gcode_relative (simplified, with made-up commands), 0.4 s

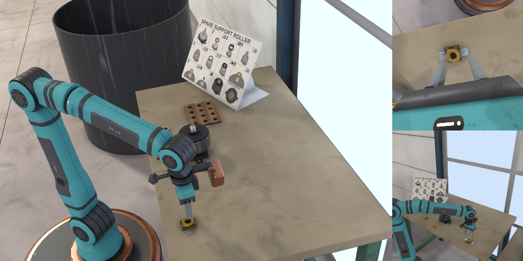R 414 -306 64, 0 1 -100, -4 100 1, 52. Base. Camera 344 -1288 1063, 11 80 -59, 98 -20 -10

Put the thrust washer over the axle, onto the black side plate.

G91 G1 X-1.2 Y-3.1 Z-5.5 A0.0 B-0.1 C-0.6 S52.3
